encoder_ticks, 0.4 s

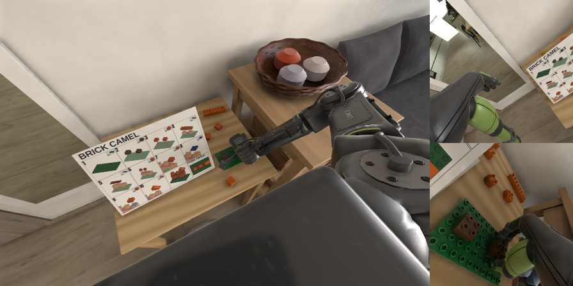R joints 60 52 -119 105 2 -66 95, 393 -308 727, 2 -34 -94, 100 -1 2, 26, tips 13 22 124, 22 63 125, 6 63 125, -10 43 56, -22 42 50. L joints 59 115 -17 139 111 -77 38, 263 334 1215, 0 0 -100, -100 0 0, 96, tips 15 12 123, 21 -106 124, 4 -106 125, -13 -107 122, -28 -104 102. Torso joints 471. Base. Head -26 58. Camera 79 -28 1426, 48 -23 -84, -44 -90 0
2730,2637,693,3244,2070,1299,3129,26,13,22,124,22,63,125,6,63,125,-10,43,56,-22,42,50,2723,3361,1856,3627,3314,1167,2477,96,15,12,123,21,-106,124,4,-106,125,-13,-107,122,-28,-104,102,471,0,0,2048,1753,2706

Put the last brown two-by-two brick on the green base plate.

2736,2648,694,3263,2081,1297,3114,39,13,14,124,22,72,125,6,73,125,-11,42,56,-21,41,51,2727,3363,1855,3626,3316,1166,2475,96,15,12,123,21,-106,124,4,-106,125,-13,-107,122,-28,-104,102,471,0,0,2048,1754,2706
